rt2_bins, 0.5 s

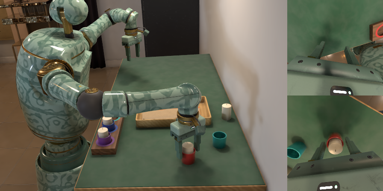R 595 -438 843, -1 0 -100, -85 -53 1, 64. L 388 257 958, -1 -1 -100, -60 -80 1, 64. Base. Camera 507 -1266 1467, -5 90 -44, 100 2 -8

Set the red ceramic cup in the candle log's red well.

0 128 128 125 128 128 128 121 128 128 128 128 128 128 106 128 128 128
